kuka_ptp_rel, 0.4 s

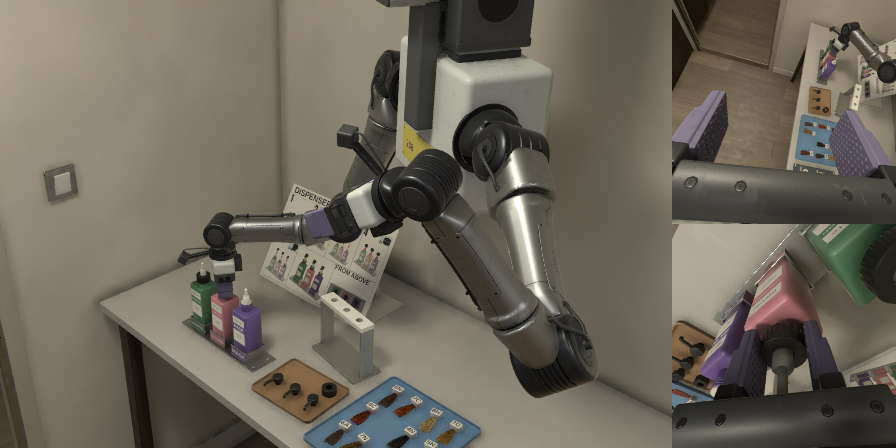R joints 12 6 31 69 -1 -82 156, 418 -455 168, 0 0 -100, -13 -99 0, 36. L joints 21 58 23 125 -70 88 -14, 389 354 779, 43 -75 -51, -86 -51 3, 94. Torso joints 763. Base. Camera 743 1351 1313, -29 -84 -46, -95 33 1

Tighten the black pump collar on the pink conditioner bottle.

R: PTP_REL {A1 0.03, A2 0.03, A3 0.03, A4 -0.06, A5 0.05, A6 -0.02, A7 -0.03}
R: GRIP(46.3)
